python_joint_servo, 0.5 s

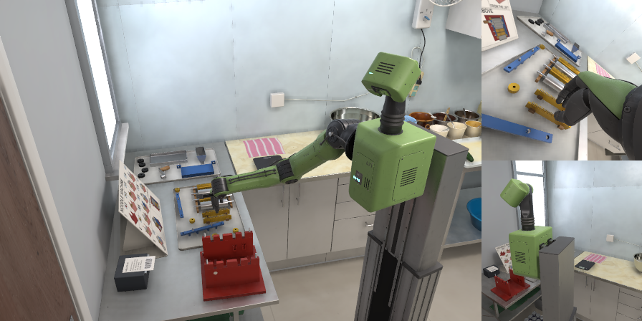R joints 11 42 67 -85 92, 399 -602 918, -3 -6 -100, -23 -97 6, 16, tips 15 31 124, 23 62 125, 6 62 125, -10 40 66. Torso joints 856. Base. Camera 861 774 1973, -34 -80 -49, -91 41 -3
arm.servo_j([0.200, 0.726, 1.175, -1.491, 1.600])
arm.gripper.move(0.016)
arm.move_thumb(0.015, 0.031, 0.124)
arm.move_index(0.023, 0.062, 0.125)
arm.move_middle(0.006, 0.062, 0.125)
arm.move_ring(-0.010, 0.040, 0.066)
torso.move(0.856)
base.move(0.000, 0.000, 0.000)

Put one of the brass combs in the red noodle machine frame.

arm.servo_j([0.215, 0.702, 1.095, -1.418, 1.600])
